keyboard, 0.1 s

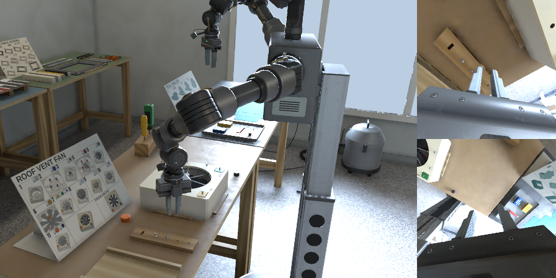R 23 421 1976, 0 100 0, -48 0 88, 48. L -95 781 1265, 0 100 0, 93 0 37, 20. Base. Camera 878, 1 38 93, 100 -3 0

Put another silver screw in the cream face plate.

L> a4 f4 s12
